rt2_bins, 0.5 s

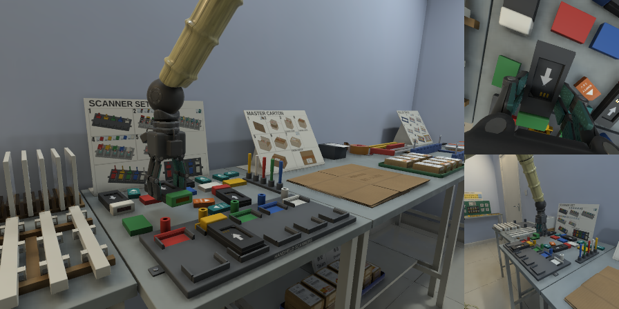R 777 -13 77, 1 0 -100, -4 -100 0, 57. Base. Camera 187 332 297, 71 -68 -19, -69 -72 2

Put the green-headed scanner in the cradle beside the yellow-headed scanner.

0 108 118 133 128 128 198 147 128 128 128
